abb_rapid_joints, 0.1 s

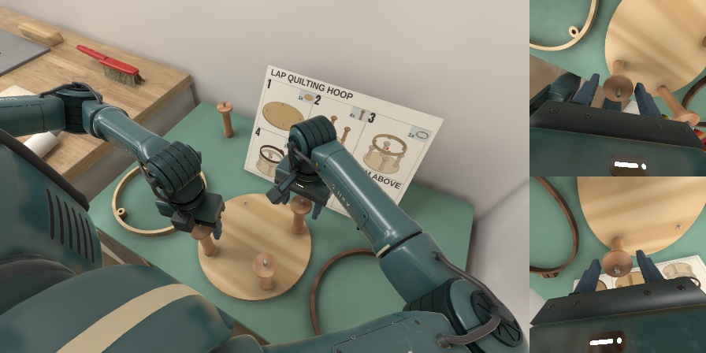R joints 57 42 -71 104 -114 92 -122, 434 -181 128, 0 0 -100, 2 100 0, 63. L joints 59 11 -88 114 -120 99 116, 280 -25 128, 0 1 -100, 27 -96 -1, 63. Torso joints 506. Base. Camera 121 -280 658, 52 31 -80, 50 -86 -1
T_ROB_R: MoveAbsJ [57.3,42.3,-70.9,104.0,-113.8,91.8,-121.7], vmax, fine, tool0;
T_ROB_R: g_MoveTo 63.1;
T_ROB_L: MoveAbsJ [58.6,11.2,-87.6,114.2,-120.0,99.3,115.6], vmax, fine, tool0;
T_ROB_L: g_MoveTo 63.0;
Set_torso [505.6];
Set_base [0.0,0.0,0.0];

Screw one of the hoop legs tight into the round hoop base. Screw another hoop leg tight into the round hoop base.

T_ROB_R: MoveAbsJ [57.3,42.3,-70.9,104.0,-113.8,91.8,-121.6], vmax, fine, tool0;
T_ROB_R: g_MoveTo 45.1;
T_ROB_L: g_MoveTo 45.0;
Set_base [0.0,-0.1,0.0];
